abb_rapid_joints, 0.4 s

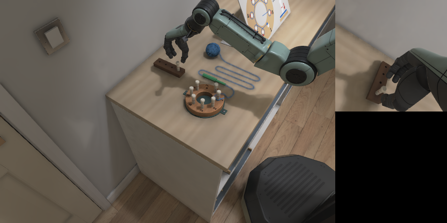R joints -24 27 89 -8 -80 12, 691 263 897, 0 0 -100, 98 18 0, 40, tips 19 27 149, 31 85 150, 8 86 150, -13 48 80. Torso joints 643. Base. Camera 34 712 1539, 54 -30 -79, -58 -81 -9
MoveAbsJ [-24.1,26.9,88.9,-8.0,-79.8,12.4], vmax, fine, tool0;
g_MoveTo 39.7;
Set_thumb [19.4,26.7,148.6];
Set_index [30.9,85.3,149.6];
Set_middle [8.2,85.6,149.9];
Set_ring [-13.4,48.4,80.1];
Set_torso [643.2];
Set_base [0.0,0.0,0.0];

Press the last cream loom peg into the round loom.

MoveAbsJ [-24.4,25.7,86.3,-8.4,-75.9,13.2], vmax, fine, tool0;
g_MoveTo 29.5;
Set_thumb [19.4,31.7,148.6];
Set_index [30.9,81.3,149.6];
Set_middle [8.2,79.3,149.9];
Set_ring [-13.5,48.4,80.2];
